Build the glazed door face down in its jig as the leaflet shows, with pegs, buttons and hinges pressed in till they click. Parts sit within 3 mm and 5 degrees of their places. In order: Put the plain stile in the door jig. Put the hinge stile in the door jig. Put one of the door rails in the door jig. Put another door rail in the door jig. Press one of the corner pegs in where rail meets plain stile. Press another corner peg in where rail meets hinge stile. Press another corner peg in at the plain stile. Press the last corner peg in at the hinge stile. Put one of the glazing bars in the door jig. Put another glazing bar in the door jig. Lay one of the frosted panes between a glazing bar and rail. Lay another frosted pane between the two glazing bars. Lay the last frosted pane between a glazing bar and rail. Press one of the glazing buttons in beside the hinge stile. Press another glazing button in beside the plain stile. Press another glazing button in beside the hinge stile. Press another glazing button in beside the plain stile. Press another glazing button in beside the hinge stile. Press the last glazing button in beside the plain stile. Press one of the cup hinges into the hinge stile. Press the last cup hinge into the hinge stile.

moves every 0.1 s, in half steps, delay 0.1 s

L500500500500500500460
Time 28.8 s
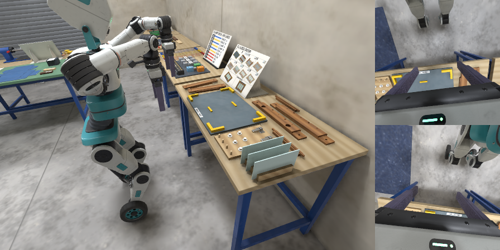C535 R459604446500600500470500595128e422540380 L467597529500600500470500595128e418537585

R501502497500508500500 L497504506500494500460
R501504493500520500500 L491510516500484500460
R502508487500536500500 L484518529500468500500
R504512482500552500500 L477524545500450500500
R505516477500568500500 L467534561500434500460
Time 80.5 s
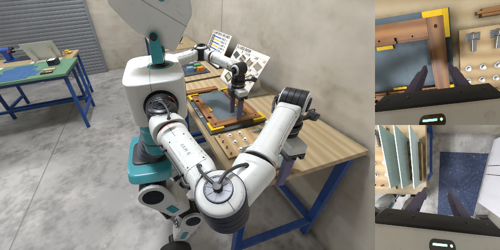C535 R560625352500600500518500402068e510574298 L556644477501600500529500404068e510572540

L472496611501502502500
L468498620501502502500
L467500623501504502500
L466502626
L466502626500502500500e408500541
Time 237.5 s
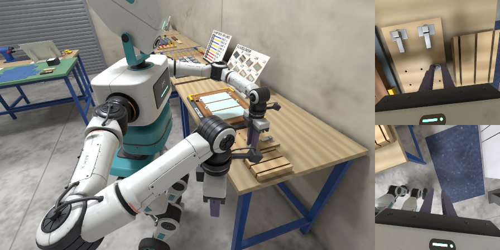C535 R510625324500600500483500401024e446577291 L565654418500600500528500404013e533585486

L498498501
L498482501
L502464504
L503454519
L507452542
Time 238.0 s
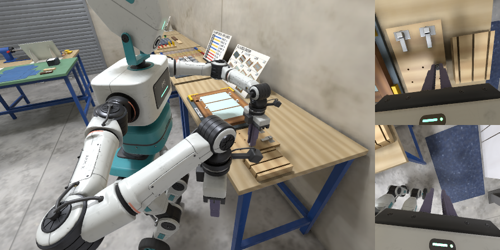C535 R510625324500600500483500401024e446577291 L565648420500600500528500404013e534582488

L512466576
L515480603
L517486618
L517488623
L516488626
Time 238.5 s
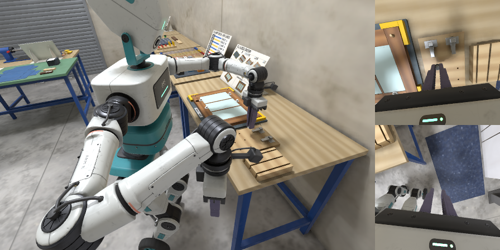C535 R510625324500600500483500401024e446577291 L568642444500600499528499404013e532580506

L517488627
L519486626
L518486625
L517488623
L515490615
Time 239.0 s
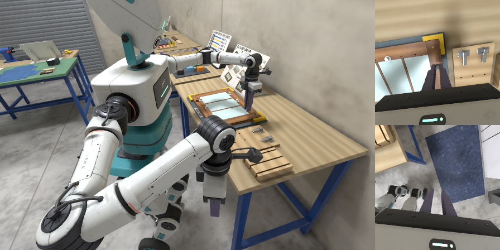C535 R510625324500600500483500401024e446577291 L574638482500600499528500404013e519578533

L513504591
L510518565
L506532536e487502514
L502534512
L502522504
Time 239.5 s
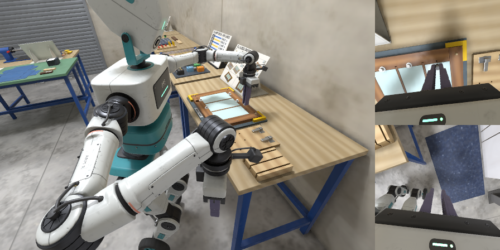C535 R510625324500600500483500401024e446577291 L576642497499600500528500404013e514578539

hold
hold
hold
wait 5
L508512502
L514522504
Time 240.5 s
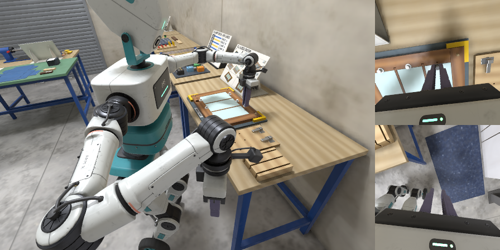C535 R510625324500600500483500401024e446577291 L577645497500600500528500404013e514579539

L511520503
L504514503
L500512500
L500514500
L500516500
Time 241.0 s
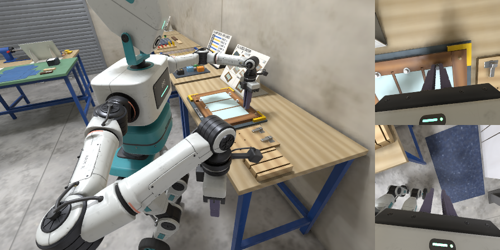C535 R510625324500600500483500401024e446577291 L578650498500600500528500404013e515581538

L500516500
L500512500
hold
L500504500
L500498500
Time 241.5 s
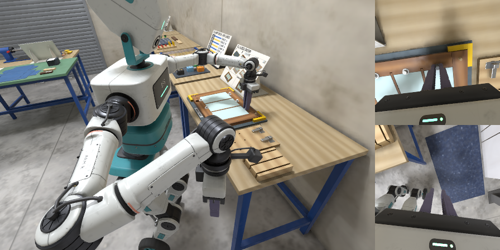C535 R510625324500600500483500401024e446577291 L578650498500600500528500404013e515581538

hold
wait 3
L500496500500500500522
hold
hold
hold
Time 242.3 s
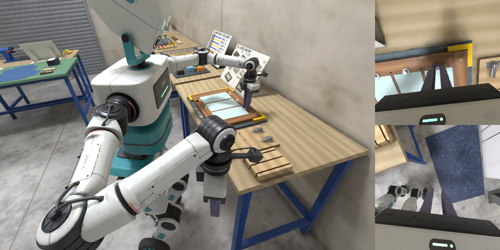C535 R510625324500600500483500401024e446577291 L578650498500600500528500404035e515581538

hold
hold
L499492498
L499474498
L501460490
L504456477
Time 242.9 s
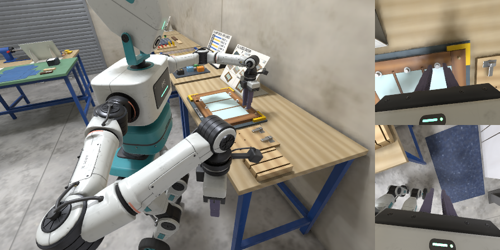C535 R510625324500600499483500401024e446577291 L578645497500600500528500404035e515579538

L507466451
L513486420
L516500396
L518506383
L519508380
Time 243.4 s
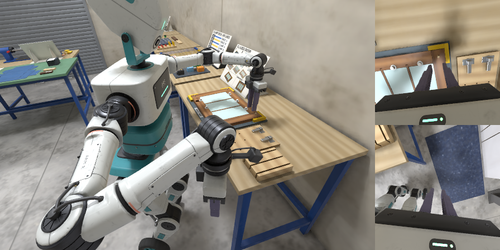C535 R510625324500600499483499401024e446577291 L581641477499600500528500404035e522578528

L519508380
L516514396
L513522420
L507538451
L504552477
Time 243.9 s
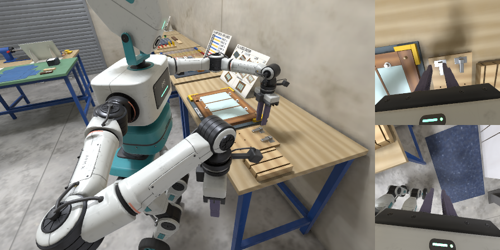C535 R510625324500600499483499401024e446577291 L585645450499600500528501404035e532580504

L502550495
L500532500
L500514500
hold
hold
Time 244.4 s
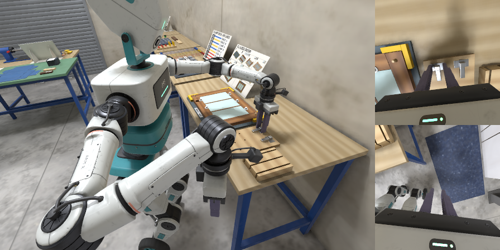C535 R510625324500600500483500401024e446577291 L585654449500600500528500404035e532584501

hold
L501500502500500500465
hold
L500500500
hold
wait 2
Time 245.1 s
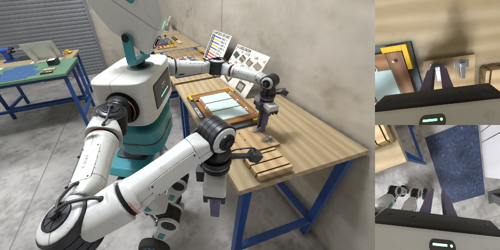C535 R510625324500600500483500401024e446577291 L585654449500600500528500404017e532584501

L500490500
L500474500
L494458506
L483450519
L464458538
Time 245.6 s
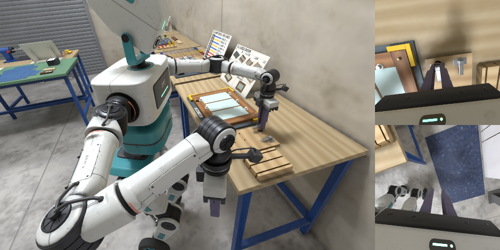C535 R510625324500600500483500401024e446577291 L584646450500600500528500404017e532581505

L441476559
L425488575e460492602
L414492585
L409492588
L410494590
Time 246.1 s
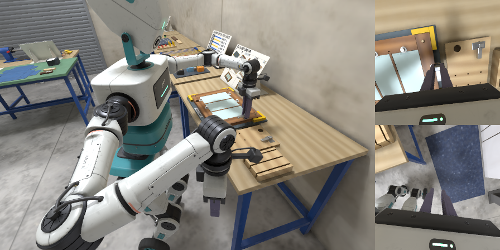C535 R510625324500600500483500401024e446577291 L566642468501600500528500404017e523579526

L410494590
L410494590
L410494590
L410492590
L410492590
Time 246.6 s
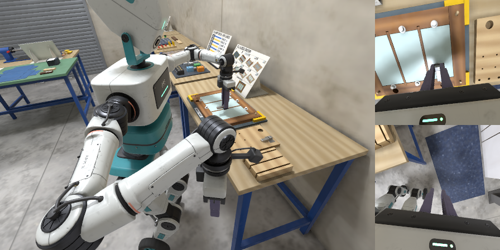C535 R510625324500600500483500401024e446577291 L540640495501600500528500404017e493577555

L410494590
L409494588
L410492590
L412492589e351484511
L414494585
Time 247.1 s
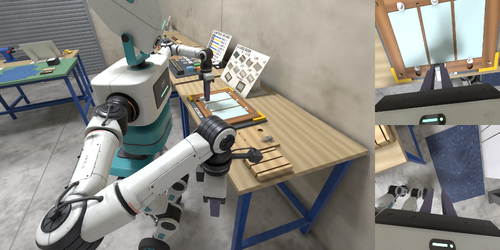C535 R510625324500600500483500401024e446577291 L515638520500600500528500404017e454571564

L427502572
L444516556
L466528534
L485534518
L496528505
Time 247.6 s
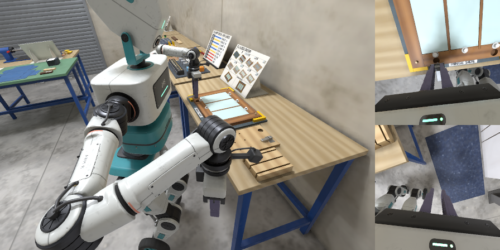C535 R510625324500600500483500401024e446577291 L502643532500600500528500404017e433568560

L498514501
hold
hold
hold
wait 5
L513506502
